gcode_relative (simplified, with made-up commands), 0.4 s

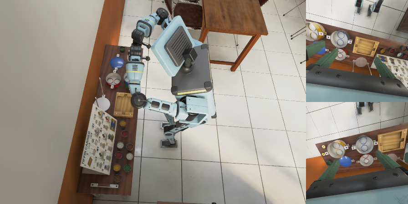R 427 -230 321, 0 0 -100, -2 100 0, 110. L 430 -57 352, 0 0 -100, 0 100 0, 110. Base. Camera 383 840 1586, -7 -47 -88, -99 -4 10

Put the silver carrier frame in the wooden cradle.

T1 G91 G1 X-5.4 Y-4.0 Z-19.2 A0.0 B0.0 C13.6 S50.5
T2 G91 G1 X57.8 Y41.2 Z-8.2 A0.1 B-2.0 C0.0 S49.0
M100 (base) 0.1 -0.3 0.0
